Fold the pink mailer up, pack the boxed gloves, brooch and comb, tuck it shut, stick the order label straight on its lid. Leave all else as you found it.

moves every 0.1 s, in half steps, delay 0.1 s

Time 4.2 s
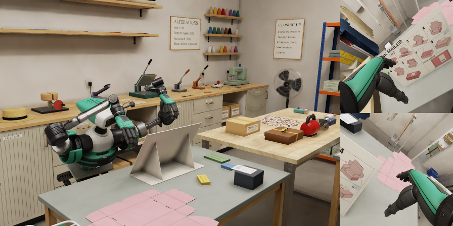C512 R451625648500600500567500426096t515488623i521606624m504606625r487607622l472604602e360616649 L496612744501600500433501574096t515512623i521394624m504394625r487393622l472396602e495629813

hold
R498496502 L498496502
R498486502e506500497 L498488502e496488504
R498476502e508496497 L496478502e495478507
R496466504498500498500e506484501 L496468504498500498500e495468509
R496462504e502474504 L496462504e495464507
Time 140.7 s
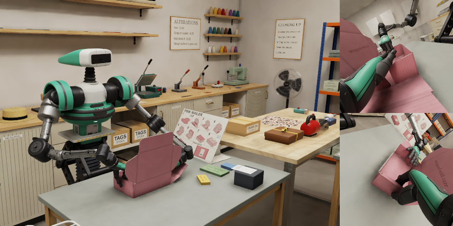C512 R446672627507600501571494570006t515536624i524556624m506557623r490543554l477542551e348632629 L487679668448583482559550564029t555396574i527356597m504347602r483355597l460379587e481628752

hold
Ll500499499
L498512500l500499499
L496514500
L496514502
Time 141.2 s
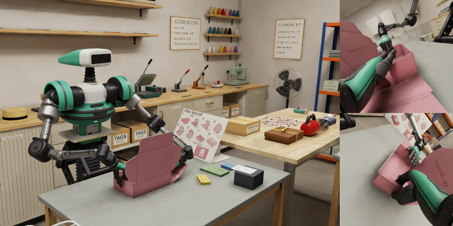C512 R446672627507600501571494570006t515536624i524556624m506557623r490543554l477542551e348632629 L486679669448584482559550564029t555396574i527356597m504347602r483355597l460377584e481628752

L494514505l500499500
L494514505
L494514505l500502502
L494514505l500501501
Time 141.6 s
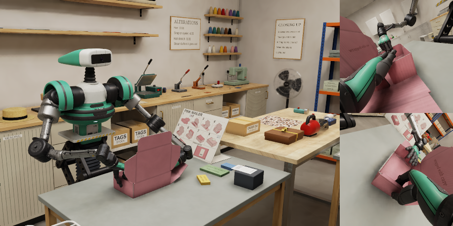C512 R446672627507600501571494570006t515536624i524556624m506557623r490543554l477542551e348632629 L486679669448584482559550564029t555396574i527356597m504347602r483355597l460375583e480628754

L494514505
L494514503l500501502
Ll500502503
Ll500503503
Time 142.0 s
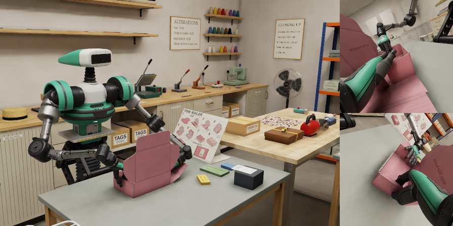C512 R446672627507600501571494570006t515536624i524556624m506557623r490543554l477542551e348632629 L485679670448584482559550564029t555396574i527356597m504347602r483355597l460376583e480628755

Ll500504504
Ll500503502
L496514502l499500500
L494514505504500504500l500500499
L496516502500500500500l500499499
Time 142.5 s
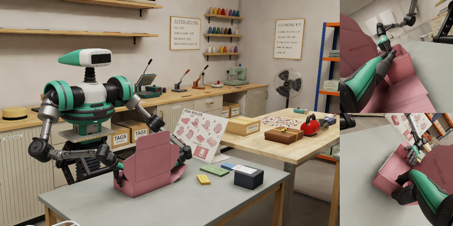C512 R446672627507600501571494571006t515536624i524556624m506557623r490543554l477542551e348632629 L485679670448584482559550564029t555396574i527356597m504347602r483355597l460379587e480628755

L500518498496500496500t499500500
L502518496493500493500l500501501
L502518496491500491500t499500501l500501501
L502514496491500491500l500499500
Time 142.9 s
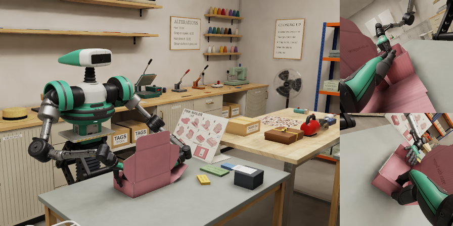C512 R446672627507600501571494570006t515536624i524556624m506557623r490543554l477542551e348632629 L485680670452585479561550562028t554395573i527356597m504347602r483355597l460378586e480629756

L502510496491500493500t500500502
L502508496491500493500t502501502l500499499
L502508496491500491500t503502502
L502510496t502502502
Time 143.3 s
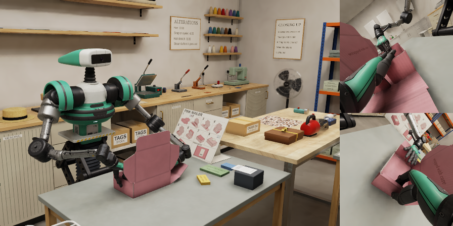C512 R446672627507600501571494570006t515536624i524556624m506557623r490543554l477542551e348632629 L486680669457586474564550559028t554395574i527356597m504347602r483355597l460377586e479629758

Lt503502502l500501500
L498510498498500498500l500501501
L498510498t503502501l500498497
Lt501501501
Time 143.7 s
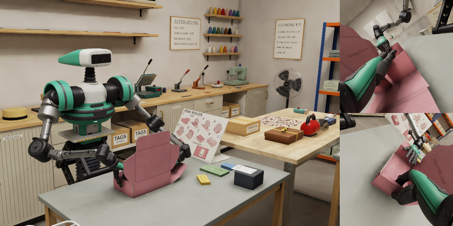C512 R446672627507600501571494570006t515536624i524556624m506557623r490543554l477542551e348632629 L487680669459587472565550558029t555396575i527356597m504347602r483355597l461381590e479629759

Lt503502501
L498512498
L500514496
L501514494
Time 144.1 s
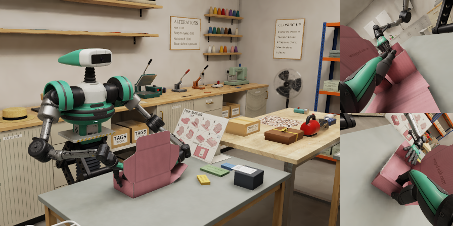C512 R446672627507600501571494570006t515536624i524556624m506557623r490543554l477542551e348632629 L487680669459587472565550558029t555396574i527356597m504347602r483355597l461380589e479629758

L501514494t503502501
L502514496
L504514496
L503516494
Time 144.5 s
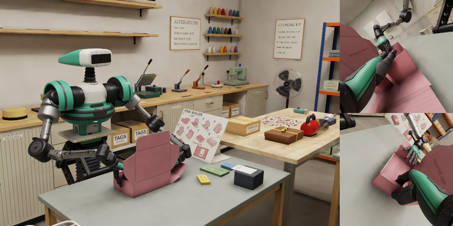C512 R446672627507600501571494570006t515536624i524556624m506557623r490543554l477542551e348632629 L487680668459587472565550558030t556396574i527356597m504347602r483355597l461380589e479629757

L503516494
L504514496
Lt501501502
L502514496
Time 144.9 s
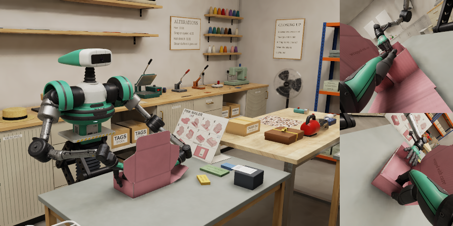C512 R446672627507600501571494570006t515536624i524556624m506557623r490543554l477542551e348632629 L488680667459587472565550558030t558397574i527356597m504347602r483355597l461380589e480629756

hold
L500512496t497500502
hold
Rt502518494m499496499 Lt495500503
R495530494505502508500t502520492i498493497m499495498 L500510498t496500502
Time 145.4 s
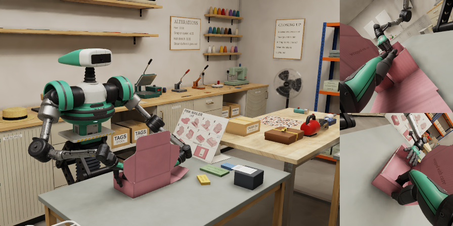C512 R446672627507600501571494570006t515536624i524556624m506557623r490543554l477542551e348632629 L488680667459587471565550558030t558397574i527356597m504347602r483355597l461380589e480629756

R497534492505504510500i498492497m500494498 L498508498
R499536492503504512500t503521492 L498508498t497500502
R499540494501502512500 L498506498t497499501
R499540494499502514500 L500506498
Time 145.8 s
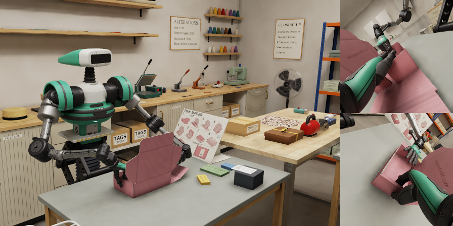C512 R446673627505600500571496570005t515536624i523556624m506556623r490543553l477541551e349632629 L488680667459587471565550557029t554396575i527356597m504347602r483355597l461380588e479629756

R500542496501502514500 L502506496t501500500
R500542496501502514500 Lt501500500
R498544496501502512500
R498544496501502512500 L502504496t501501500
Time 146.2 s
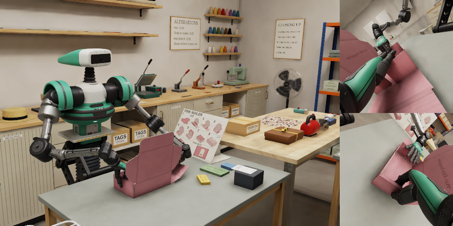C512 R446673627501600496572502569005t515536624i523555624m507555623r490543553l477541551e351632628 L487680667459587471565550557029t553396575i527356597m504347602r483355597l461379588e479629757

R498544498501502512500 Lt501501500
Lt503501500
Lt502500500
Lt502501500
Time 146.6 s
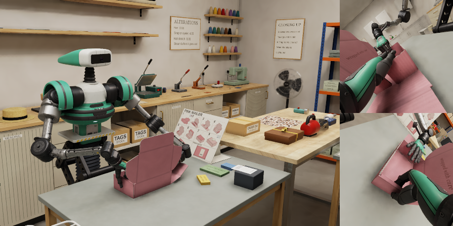C512 R447673627498600493572506569005t516535624i523555624m507555623r490543553l477541550e352632628 L487680667459587471565550557029t554396575i527356597m504347602r483355597l461379588e479629757

Lt502501500
Lt502501500
L502498498502500504500
L502492498505500506500
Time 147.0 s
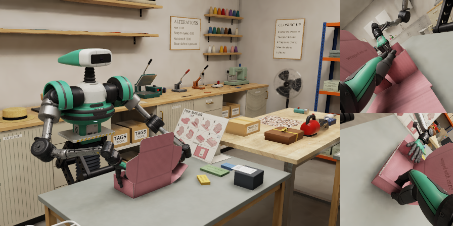C512 R447673627498600493572506569005t516535624i523555624m507555623r490543553l477541550e352632628 L487680667459587471565550557029t555396574i527356597m504347602r483355597l461379588e479629757

L502486498507500505500
L500484498507500507500
L500484498507500507500
L502486498507500507500t499499500
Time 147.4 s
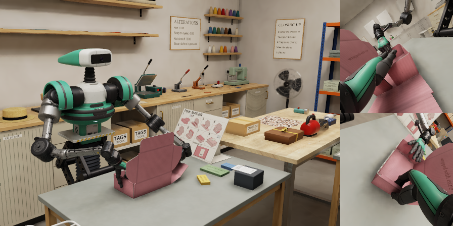C512 R447673627498600493572506569005t516535624i523555624m507555623r490543553l477541550e352632628 L487677668456586475563550559030t556397574i527356597m504347602r483355597l461379588e480628757

L502490498
L502498498502500502500
Ll500501500
hold
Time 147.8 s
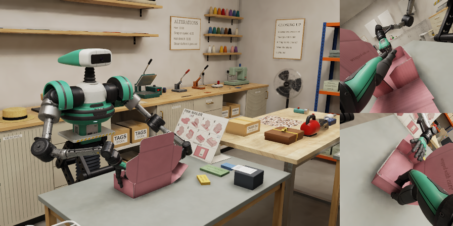C512 R447673627498600493572506569005t516535624i523555624m507555623r490543553l477541550e352632628 L486674669453585477562550561029t556396574i527356597m504347602r483355597l461379588e481628757

Ll499497496
R494540497 L506510495502500504500
R494538497 L508518497507500505500
R496536496 L508522499507500507500
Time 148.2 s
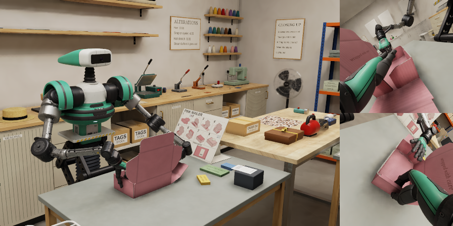C512 R447673627498600493572506569005t516535624i523555624m507555623r490543553l477541550e352632628 L486675669453585478561550561029t555396574i527356597m504347602r483355597l461380589e481628757

R496534496 L508522501507500507500
R496532496 L508522501507500507500
R496530496 L510520499507500505500
L506520499506500503500
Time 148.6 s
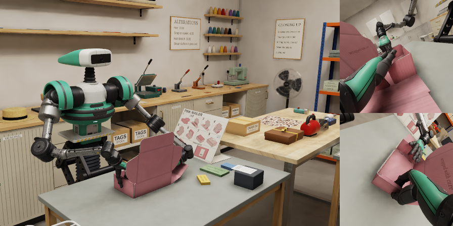C512 R447673627498600493572506569005t516535624i523555624m507555623r490543553l477541550e352632628 L487678669448583481559551563029t555396574i527356597m504347602r483355597l461379588e480628753

R496530496 Ll499498497
Ll499498496
Ll499498496
R496530498505500506500 Ll499498496
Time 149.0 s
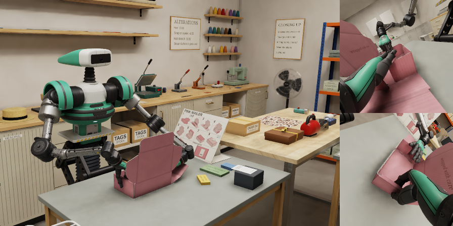C512 R447673627498600493572506569005t515535624i523555624m507555623r490543553l477541551e352632628 L488679669449584481559550563029t555396574i527356597m504347602r483355597l461378587e480628752

Ll499498496
L498514500l499499496
Ll499499496
hold
L498514502507502505500l499498495
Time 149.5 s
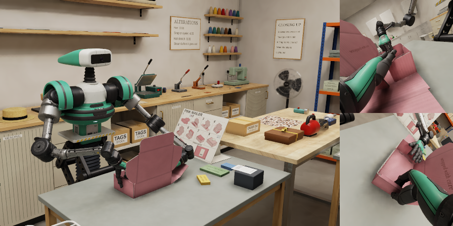C512 R447673627498600493572506569005t515535624i523555624m507555623r490543553l477541551e352632628 L488679670449584481559550563029t555396574i527356597m504347602r483355597l460377583e480628752

L494514505l499500500
L492514505l500501502
L493516507
L493516507l500501503
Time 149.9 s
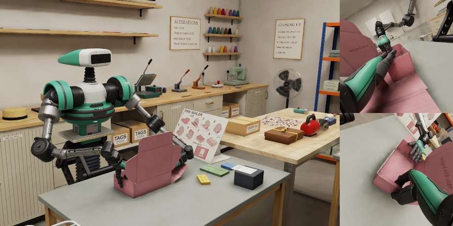C512 R447673627498600493572506569005t515535624i523555624m507555623r490543553l477541551e352632628 L487679670449584482559550563029t555396574i527356597m504347602r483355597l460376581e480628753

L493514509
L493516509l500502503
L493516509
Ll501502502
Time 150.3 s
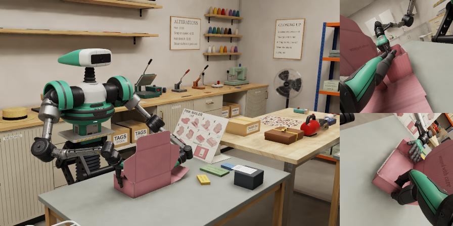C512 R447673627498600493572506569005t515535624i523555624m507555623r490543553l477541551e352632628 L486680672448584482559550563029t555396574i527356597m504347602r483355597l460377584e480629755

L494514505l501501502
L496514502l500499500
Lt501501500
Ll500502502
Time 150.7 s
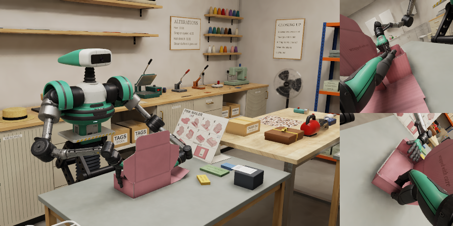C512 R447673627498600493572506569005t515535624i523555624m507555623r490543553l477541551e352632628 L486680672448584482559550563029t555396574i527356597m504347602r483355597l460376584e480629756

hold
Lt500500501l500502503
Lt502501501l500502502
Lt500500501l500501501
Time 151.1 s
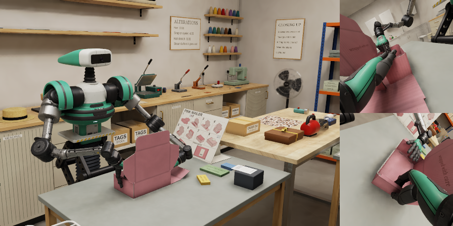C512 R447673627498600493572506569005t515535624i523555624m507555623r490543553l477541551e352632628 L485680672448584482559550563029t556396574i527356597m504347602r483355597l460377585e480629756

hold
L500516500502500504500
L502520498500500500500
L502520498498500496500t501500500
L502520498498500496500t500501500
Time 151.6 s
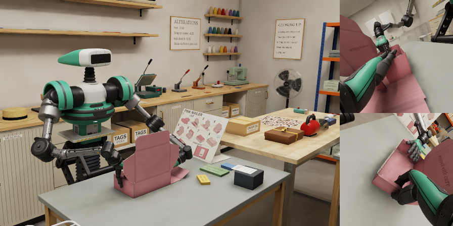C512 R447673627498600493572506569005t515535624i523555624m507555623r490543553l477541551e352631628 L486680672449584481560550562029t557396574i527356597m504347602r483355597l460378586e480629756

L502520498496500496500t499500501
L502520498496500496500t495499502l499500500
L500520500498500496500t498500502
L500520500t497501502l500499499
